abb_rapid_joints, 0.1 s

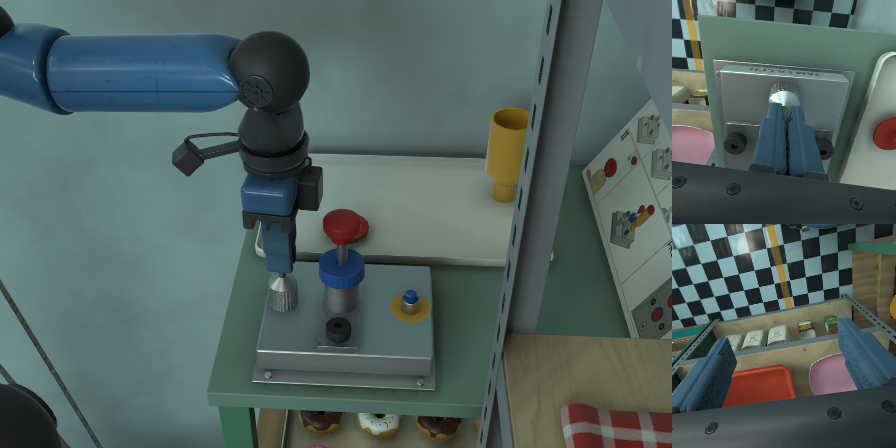R joints 20 -12 119 0 -107 -20, 341 -310 162, 0 0 -100, 0 100 0, 94. L joints -10 -6 103 0 -97 5, 394 163 105, 0 0 -100, 8 100 0, 7. Torso joints 845. Base. Camera 518 -504 682, -7 78 -62, 100 9 -1
T_ROB_R: MoveAbsJ [20.0,-11.7,118.8,0.0,-107.2,-19.9], vmax, fine, tool0;
T_ROB_R: g_MoveTo 94.0;
T_ROB_L: MoveAbsJ [-9.5,-6.1,103.4,0.0,-97.4,4.9], vmax, fine, tool0;
T_ROB_L: g_MoveTo 6.5;
Set_torso [845.0];
Set_base [0.0,0.0,0.0];

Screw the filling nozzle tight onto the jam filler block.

T_ROB_R: MoveAbsJ [20.0,-11.7,118.8,0.0,-107.2,-20.0], vmax, fine, tool0;
T_ROB_L: MoveAbsJ [-9.5,-6.0,103.5,-0.1,-97.5,-24.6], vmax, fine, tool0;
T_ROB_L: g_MoveTo 0.3;
